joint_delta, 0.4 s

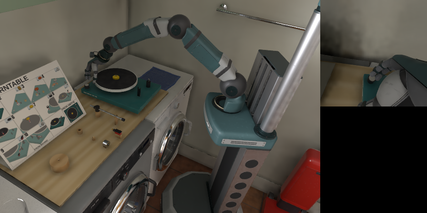R joints 20 48 73 27 40, 736 -213 991, 16 35 -92, 61 -77 -19, 62, tips 15 9 124, 24 84 125, 6 87 125. Torso joints 670. Base. Camera 427 886 1678, -5 -80 -60, -100 0 9

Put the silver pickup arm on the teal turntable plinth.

R471441579615801472t500514500i500488500m500485500 B500500500
